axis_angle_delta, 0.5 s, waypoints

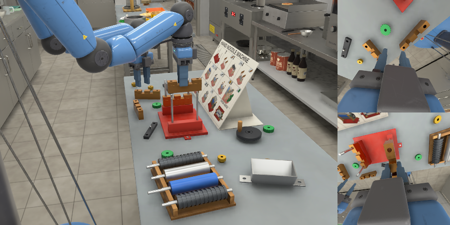R 552 -90 204, -1 0 -100, -23 -97 0, 19. L 500 205 114, 0 0 -100, -94 -35 0, 36. Base. Camera 103 -1089 600, 33 84 -42, 92 -38 -4

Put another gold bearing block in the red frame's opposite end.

right position: 0.0 0.4 -6.7; rotation: 0.42 -0.88 -0.22 0.2; gripper: 0.1
left position: 0.0 0.0 0.0
base: 0.0 0.0 0.0
